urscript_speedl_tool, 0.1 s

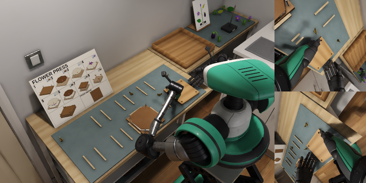R 317 1058 1148, -85 27 -45, 1 87 49, 30, tips 55 104 75, 27 143 97, 4 154 102, -17 142 101, -40 123 85. L 253 1057 1095, 61 27 75, 48 -87 -8, 30, tips 56 -104 74, 27 -143 97, 4 -153 102, -18 -145 97, -40 -123 85. Base. Camera 1173, 0 71 70, 100 0 0

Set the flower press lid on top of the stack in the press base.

speedl(in_tool([-0.003, -0.008, 0.031, 0.00, 0.00, 0.00]), a=5) # right
rq_move(177) # right
set_thumb([0.000, 0.000, 0.000]) # right
set_index([0.000, 0.000, 0.000]) # right
set_middle([0.000, 0.000, 0.000]) # right
set_ring([0.000, 0.000, 0.000]) # right
set_little([0.000, 0.000, 0.000]) # right
speedl(in_tool([0.001, 0.009, 0.023, 0.00, 0.00, 0.00]), a=5) # left
rq_move(176) # left
set_thumb([0.000, 0.000, 0.000]) # left
set_index([0.000, 0.000, 0.000]) # left
set_middle([0.000, 0.000, 0.000]) # left
set_ring([0.000, 0.000, 0.000]) # left
set_little([0.000, 0.000, 0.000]) # left
set_base([0.000, 0.000, 0.00])
